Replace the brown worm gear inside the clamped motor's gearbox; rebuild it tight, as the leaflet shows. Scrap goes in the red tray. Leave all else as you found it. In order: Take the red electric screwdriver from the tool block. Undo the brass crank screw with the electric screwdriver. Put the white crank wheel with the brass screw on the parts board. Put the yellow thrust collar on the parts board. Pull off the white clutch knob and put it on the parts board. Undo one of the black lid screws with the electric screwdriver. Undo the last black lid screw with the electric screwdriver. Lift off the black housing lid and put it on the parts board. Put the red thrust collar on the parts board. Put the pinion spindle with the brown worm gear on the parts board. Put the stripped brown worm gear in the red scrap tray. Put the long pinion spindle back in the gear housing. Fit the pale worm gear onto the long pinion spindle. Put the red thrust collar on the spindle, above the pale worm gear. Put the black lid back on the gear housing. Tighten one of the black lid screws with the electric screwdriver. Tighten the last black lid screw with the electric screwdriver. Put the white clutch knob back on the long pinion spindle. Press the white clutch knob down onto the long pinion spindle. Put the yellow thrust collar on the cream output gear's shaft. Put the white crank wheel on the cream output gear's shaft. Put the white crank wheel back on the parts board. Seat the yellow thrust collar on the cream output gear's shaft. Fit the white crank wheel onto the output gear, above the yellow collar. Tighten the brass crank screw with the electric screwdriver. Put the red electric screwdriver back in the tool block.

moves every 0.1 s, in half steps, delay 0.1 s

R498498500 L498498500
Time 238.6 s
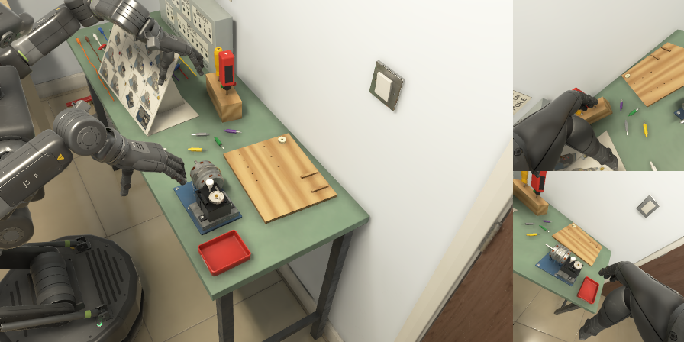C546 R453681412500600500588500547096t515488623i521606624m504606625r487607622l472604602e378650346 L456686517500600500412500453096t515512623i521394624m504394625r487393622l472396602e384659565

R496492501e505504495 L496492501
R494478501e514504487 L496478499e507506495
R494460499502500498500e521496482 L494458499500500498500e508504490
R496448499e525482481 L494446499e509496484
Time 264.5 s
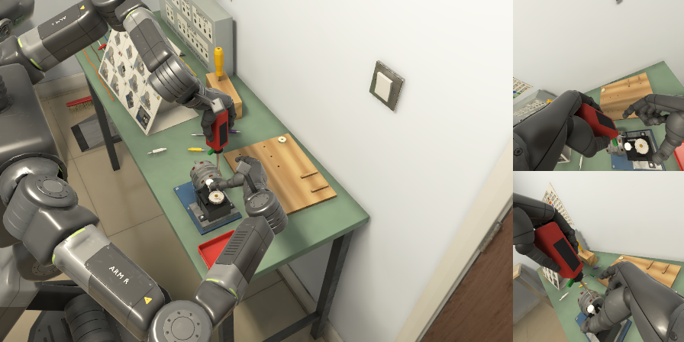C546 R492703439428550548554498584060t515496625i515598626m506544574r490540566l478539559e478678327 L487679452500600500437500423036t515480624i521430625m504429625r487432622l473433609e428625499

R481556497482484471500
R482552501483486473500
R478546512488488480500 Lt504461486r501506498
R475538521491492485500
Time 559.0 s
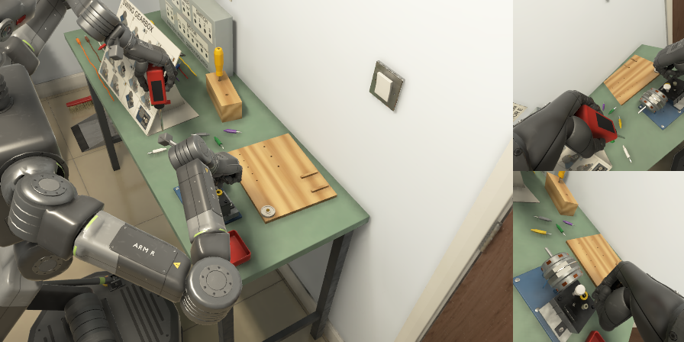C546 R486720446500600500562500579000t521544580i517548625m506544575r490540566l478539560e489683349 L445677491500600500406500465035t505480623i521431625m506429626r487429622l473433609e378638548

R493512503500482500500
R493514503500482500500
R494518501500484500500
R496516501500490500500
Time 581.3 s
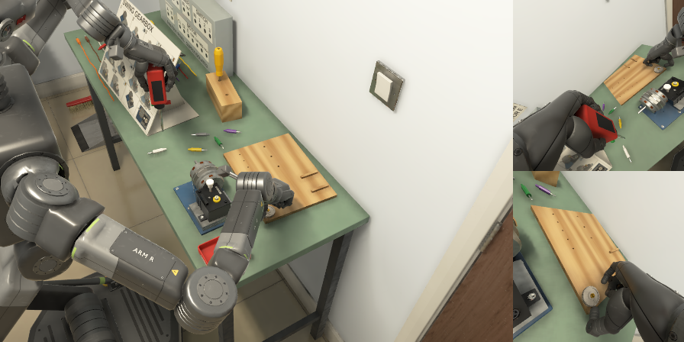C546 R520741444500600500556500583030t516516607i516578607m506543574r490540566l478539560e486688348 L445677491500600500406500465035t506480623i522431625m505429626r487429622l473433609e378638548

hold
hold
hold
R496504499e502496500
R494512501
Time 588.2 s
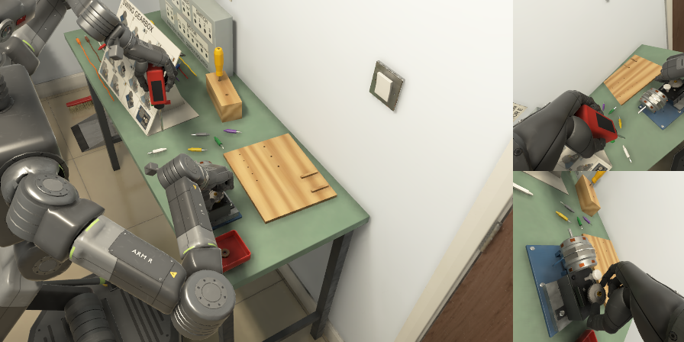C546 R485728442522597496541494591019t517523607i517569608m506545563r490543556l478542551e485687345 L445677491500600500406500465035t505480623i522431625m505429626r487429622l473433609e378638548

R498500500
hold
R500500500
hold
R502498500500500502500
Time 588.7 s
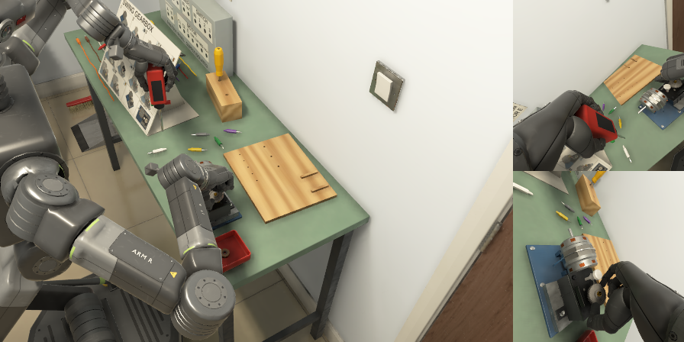C546 R485728442522597496541494591019t517523607i517569608m506545563r490543556l478542551e485687345 L445677491500600500406500465035t505480623i522431625m505429626r487429622l473433609e378638548

R502498500501500504500
R504498497502500510500
R502498498501500516500
R502500498502500520500
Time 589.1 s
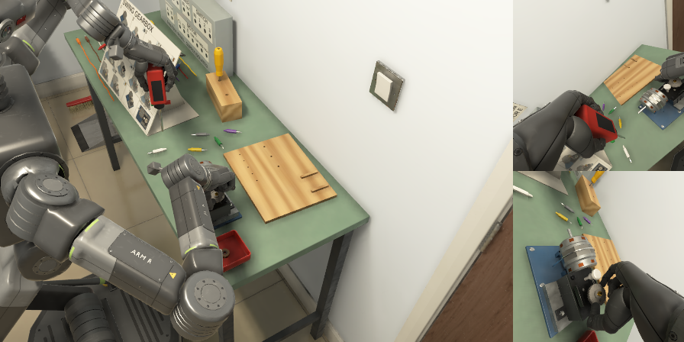C546 R486728442518598497541496591019t517523607i517569608m506545563r490543556l478542551e485687345 L445677491500600500406500465035t505480623i522431625m505429626r487429622l473433609e378638548

R500498500502500520500
R500498500501500514500
R498498500501500508500
hold
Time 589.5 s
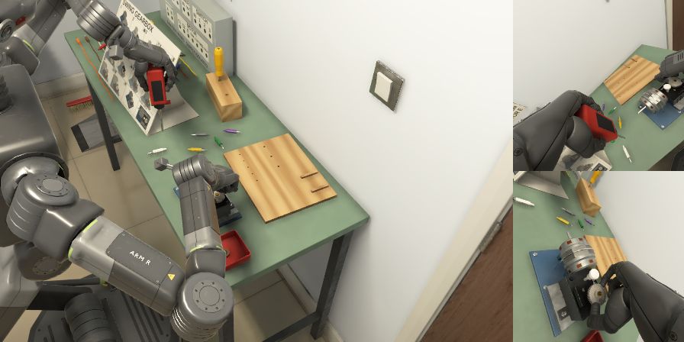C546 R485729442506600497541500591019t517523607i517569608m506545563r490543556l478542551e485685343 L445677491500600500406500465035t505480623i522431625m505429626r487429622l473433609e378638548

hold
hold
R498502500
hold
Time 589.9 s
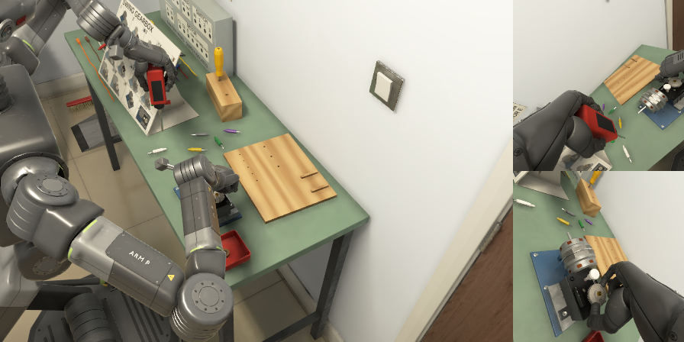C546 R485729442505600498541500591019t517523607i517569608m506545563r490543556l478542551e485685343 L445677491500600500406500465035t505480623i522431625m505429626r487429622l473433609e378638548

R498504500
hold
hold
R500500498
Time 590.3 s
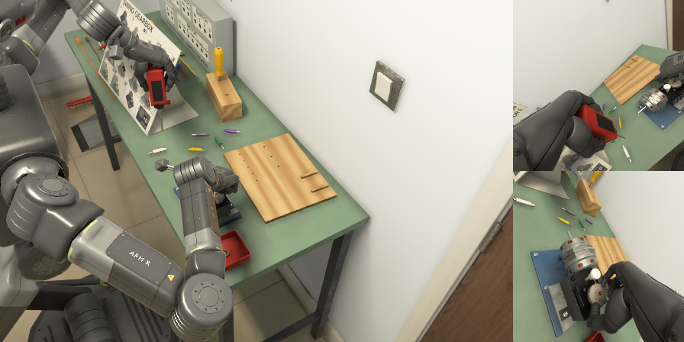C546 R485730442505600498541500591019t517523607i517569608m506545563r490543556l478542551e485686343 L445677491500600500406500465035t505480623i522431625m505429626r487429622l473433609e378638548

hold
hold
hold
R498502500t502517493i503484493
R498504500t503521490i504480490
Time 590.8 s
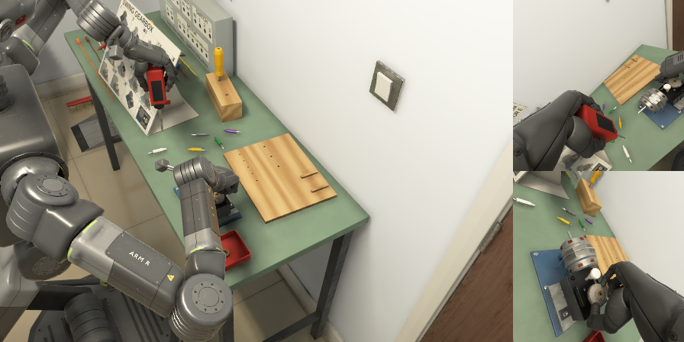C546 R485730442505600498541500591019t517523607i517569608m506545563r490543556l478542551e485686343 L445677491500600500406500465035t505480623i522431625m505429626r487429622l473433609e378638548

R498506500t503522490
R500508500t503523490i504478489
R498510500
R498512500
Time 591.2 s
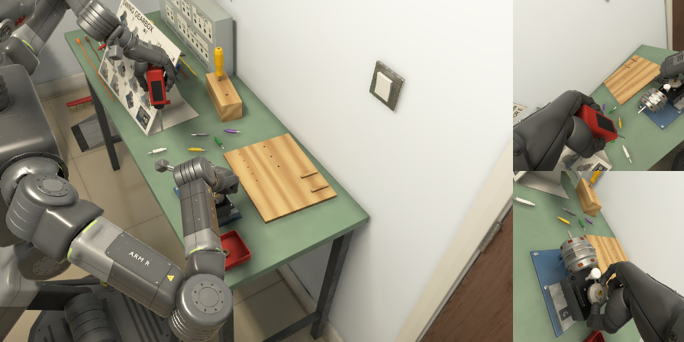C546 R485730442505600498541499591019t517523606i518570608m506545563r490543556l478542551e485686343 L445677491500600500406500465035t505480623i522431625m505429626r487429622l473433609e378638548

R498514500
R500516498
hold
R498516498
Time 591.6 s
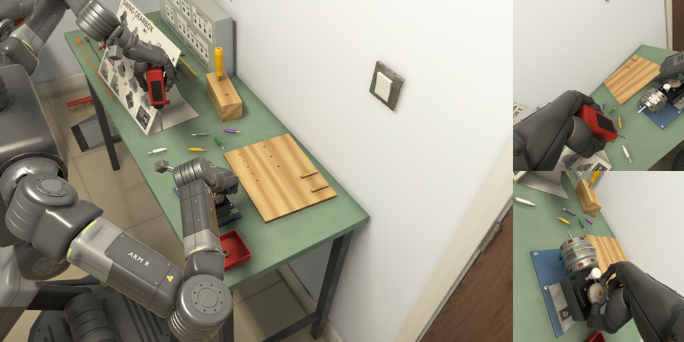C546 R485730442506600499541499591019t517523606i518570608m506545563r490543556l478542551e485686343 L445677491500600500406501465035t505480623i522431625m505429626r487429622l473433609e378638548

hold
R498514500
hold
hold
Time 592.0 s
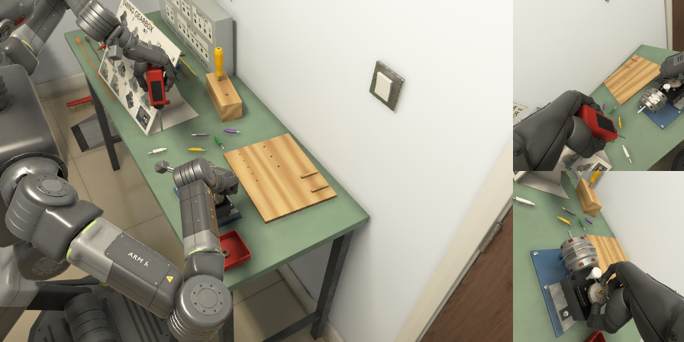C546 R485730442506600499541499591019t517523606i518570608m506545563r490543556l478542551e485686342 L445677491500600500406500465035t505480623i522431625m505429626r487429622l473433609e378638548

hold
hold
R498510500t502518494i502482492 L512496486500504500500
R498504500t501507499i501492498 L525494469498506500500
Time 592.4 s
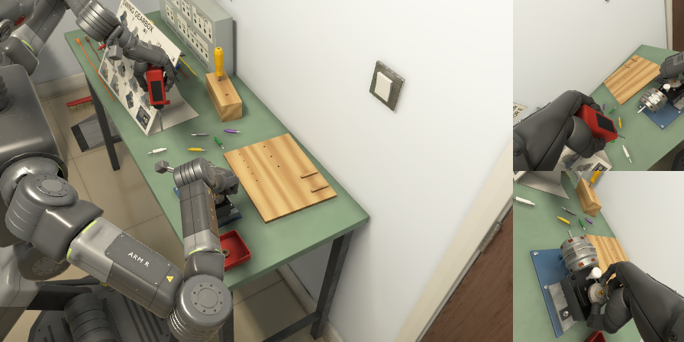C546 R485730442506600499541499591019t517523606i518570608m506545563r490543556l478542551e485686343 L445677491500600500406501465035t505480623i522431625m505429626r487429622l473433609e378638548

R498500500498500502500t500499500i501500500 L541492448498510500500
R500498500i501501500 L553492435498512500500
R500496500t500498500i500502500 L562490421498516500500
Rt500497500i500502500 L567490412496518499500e588486449
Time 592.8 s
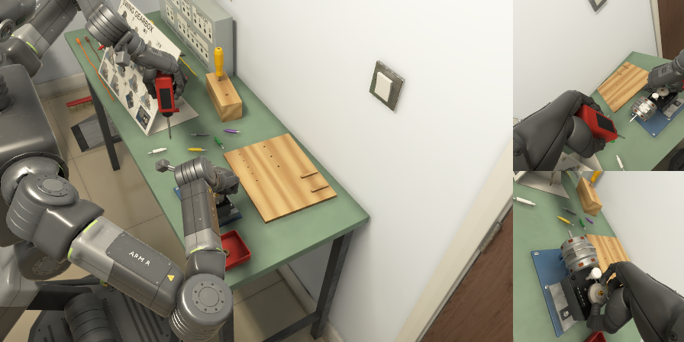C546 R485730442505600498541500591021t517522606i518571608m506545563r490543556l478542551e485686343 L454676480500600499404500472035t505480623i522431625m505429626r487429622l473433609e389636544

R498494500502500502500t499495501i499506500m500500501r500499501l500500501 L566488408496520499500e585484441
R498492498503500506500t499493502i499507500m500499505r500498504 L563490413498518498500e577490443
R500490498506500511500t499496501i498505500m500498507r500499503l501498505 L555490425498516498500e565494445
R502488498507500517500t500499500i499502499m500498508r500498506l500499503e499486484 L545492439498512498500e550498454
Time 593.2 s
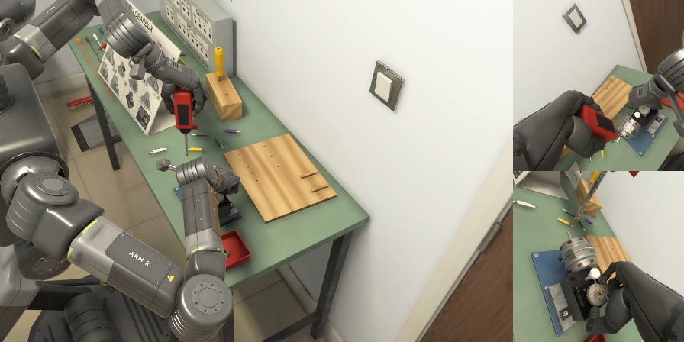C546 R485730442502600499541500591030t516516607i517577608m506544566r490542558l478542552e485685342 L467675463500600497401499484035t505480623i522431625m505429626r487429622l473433609e406634533

R502486500510500522500m500500506r500499504l501497504e496482480 L530492456498508498500e534498467
R500484500513500526500m500501504l501498503 L519494472498506498500e522496476
R500486498514500530500r500500502 L508496486e510500490
R502488498514500532500r500500502l500500502
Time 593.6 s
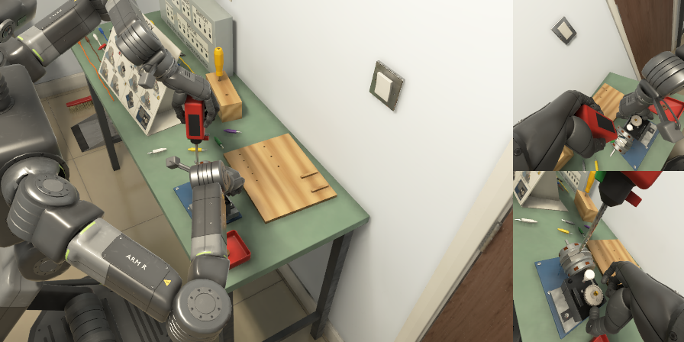C546 R485727442486599506541500591030t516516607i516578607m506543573r490540563l479538557e484683339 L474674454499600496401499490035t505480623i522431625m505429626r487429622l473433609e414633526

R504488497514500532500m500500501r500500502
R502490500516500532500r500500502
R502490500516500532500l500501501
R502490498514500532500
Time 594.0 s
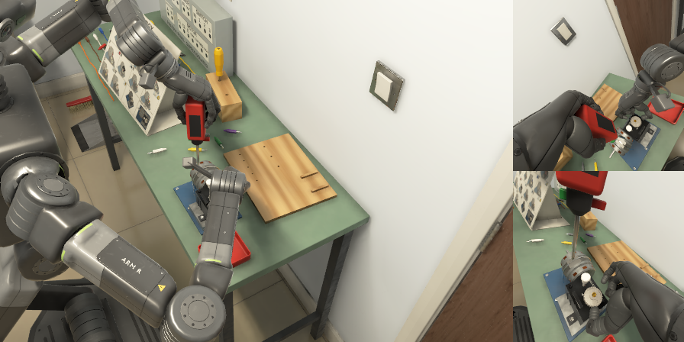C546 R485725442465592516541500591030t516516607i516578607m506543574r490540565l479538559e482681335 L474674454500600495401499490035t505480623i522431625m505429626r487429622l473433609e414634525

R502490498514500532500
R502492498514500530500
R502492500513502524500
R500492500510500521500
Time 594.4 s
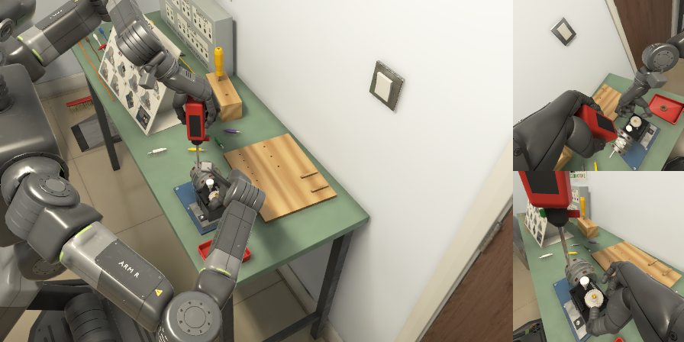C546 R486723442447581524541500591030t516516607i516578607m506543574r490540566l478539559e481683333 L474674454500600495401499490035t505480623i522431625m505429626r487429622l473433609e414634525

R498494500507500515500
R498496500504500511500
hold
hold
